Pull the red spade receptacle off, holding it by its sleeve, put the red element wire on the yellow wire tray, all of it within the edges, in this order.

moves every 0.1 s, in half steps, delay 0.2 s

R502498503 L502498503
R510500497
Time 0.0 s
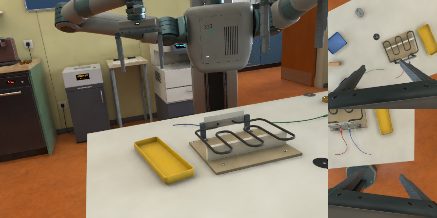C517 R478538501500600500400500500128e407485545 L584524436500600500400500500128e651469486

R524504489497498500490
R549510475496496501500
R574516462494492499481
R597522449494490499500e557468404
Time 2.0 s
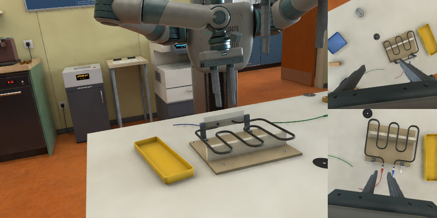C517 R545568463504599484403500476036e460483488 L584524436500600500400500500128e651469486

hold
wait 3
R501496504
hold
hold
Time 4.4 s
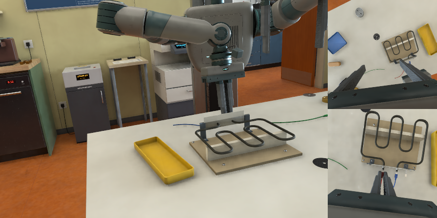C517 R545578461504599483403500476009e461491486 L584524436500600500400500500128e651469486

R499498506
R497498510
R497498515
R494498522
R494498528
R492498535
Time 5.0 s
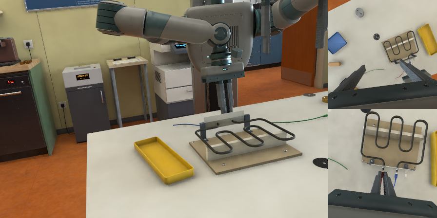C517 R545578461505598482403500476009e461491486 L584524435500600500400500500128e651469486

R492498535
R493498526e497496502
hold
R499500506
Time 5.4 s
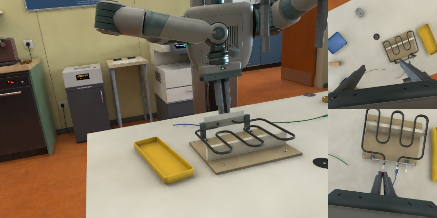C517 R544578466504598483403500476009e460491486 L584524436500600500400500500128e651469487

hold
hold
hold
R499480506
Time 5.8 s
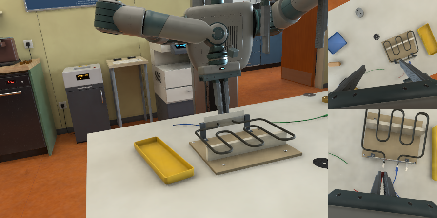C517 R544579467504599484403500476009e460490487 L584524436500600500400500500128e651469486

R499460508
R493426511
R487402510498498501500
R477382506e470434533
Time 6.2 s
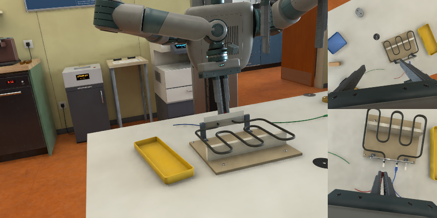C517 R544573468504599483403500476009e459487488 L584524436500600500400500500128e651469486

R463376498500496500500e462434542
R443380486500496500500
R425392472501494502500
R408412458
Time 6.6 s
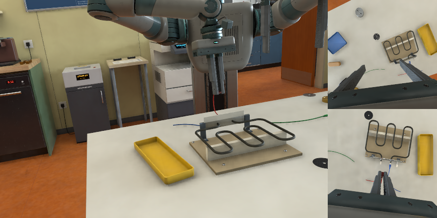C517 R539556468505598483403500474009e455478492 L584524436500600500400500500128e651469486

R395432447501496502500
R389452440500496500500e430510550
R385464435498496501500e437512547
R384476430498496501500
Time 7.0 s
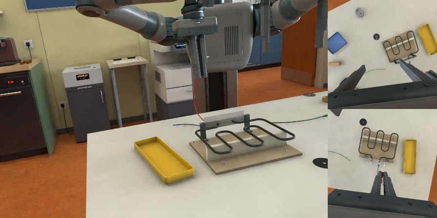C517 R521540459505599484404500471009e440474504 L584524436500600500400500500128e651469486

R384486430498494501500
R385494428
R386500426498496501500
R396502429497496502500e480520513
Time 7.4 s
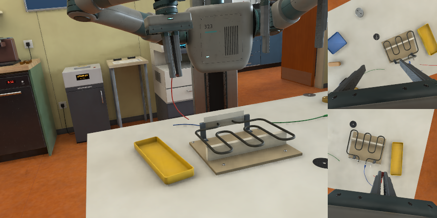C517 R504537449506599484405501468009e433477509 L584524436500600500400500500128e651469486

R409506436
R428506447497496502500
R444506458
R460504468
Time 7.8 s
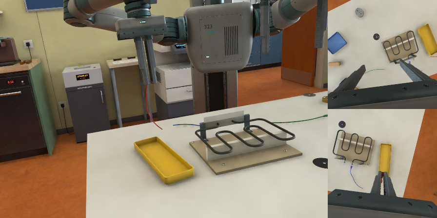C517 R486538437506598484406500466009e428481513 L584524436500600500400500500128e651469486

R471502477
R485500487
hold
hold
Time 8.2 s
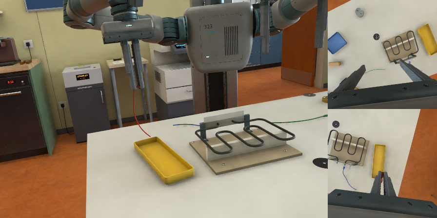C517 R479540431506598483406500465009e427483513 L584524436500600500400500500128e651469486

R501498502
hold
hold
hold
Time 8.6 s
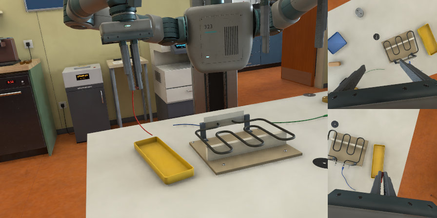C517 R478540431506598483406500465009e427483513 L584524436500600500400500500128e651469486

hold
R504496502
hold
hold
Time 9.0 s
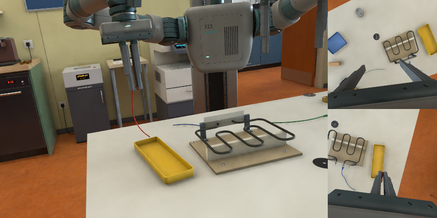C517 R478540431506598483406500465009e427483513 L584524436500600500400500500128e651469486

R502496503
hold
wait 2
R503512500
R506528495497500500500
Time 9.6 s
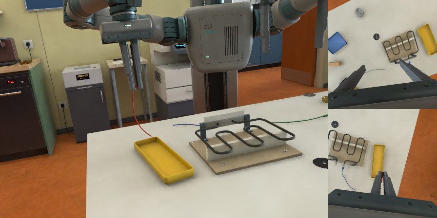C517 R478539431506598483406500465009e427483513 L584524436500600500400500500128e651469486

R518548481496500498500
R531560465492500496500
R545564447492500496500
R556562436489500496500e541524452
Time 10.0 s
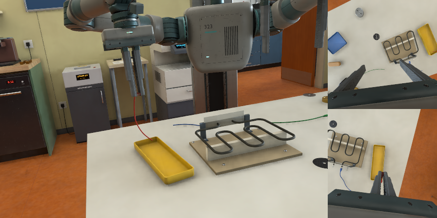C517 R480546428507598481406500465009e428486511 L584524436500600500400500500128e651469486

R560558430489500496500
R560558430488500497500
R558564434489500496500
R553572438489500496500
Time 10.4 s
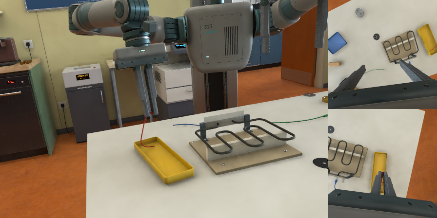C517 R490557416509597476406500465009e435491503 L584524436500600500400500500128e651469486

R546580446489500496500
R540584454490500497500
R532584467
R523578477
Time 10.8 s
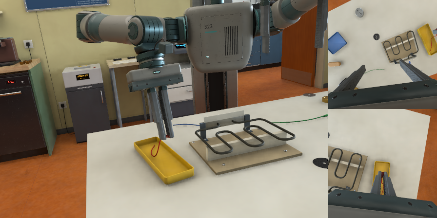C517 R497569407511595472406500465009e441496497 L584524436500600500400500500128e651469486

R514566489
R506552495
R504538499
R503528500
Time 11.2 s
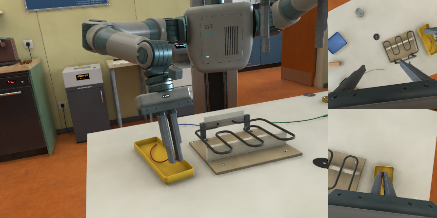C517 R500582403511595470406500465009e445504493 L584524436500600500400500500128e651469486

R501516502
hold
R501500502
hold
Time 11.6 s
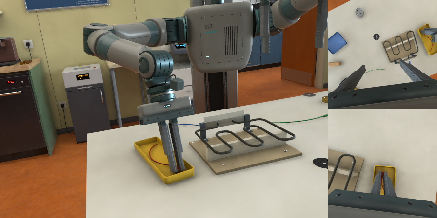C517 R501587402511595470406500465009e446507492 L584524436500600500400500500128e651469486

hold
R501498502500500500510
R501498502500500500509
hold
hold
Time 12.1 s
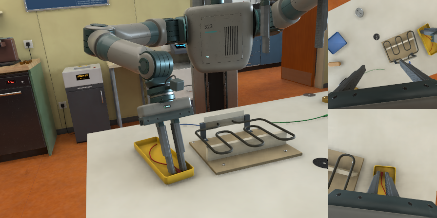C517 R501587402511595470406500465018e446507492 L584524436500600500400500500128e651469486

R501488504
R499474506
R497448510500500500503e497474502
R497420515e490458510
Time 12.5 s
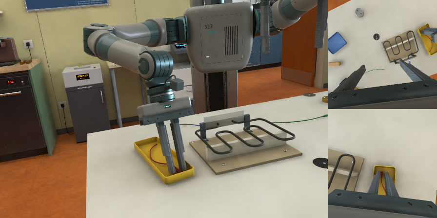C517 R500586403511595470406500465018e446507493 L584524436500600500400500500128e651469486

R494398522500500500540e487448513
R493390526500500500540e484448518
R493398526500500500540e485454517
R494420522500500500540e491462512
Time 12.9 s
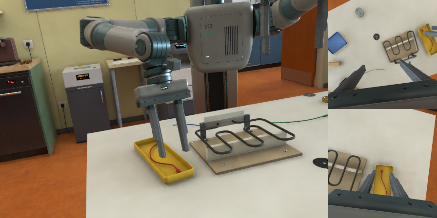C517 R500574405511595470406500465061e444501494 L584524436500600500400500500128e651469486

R497446515500500500538e498478504
hold
R501488504
hold
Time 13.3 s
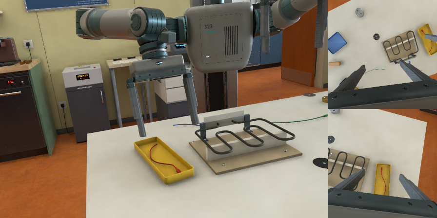C517 R498561408511595469406500465128e441493498 L584524436500600500400500500128e651469486

hold
hold
hold
hold
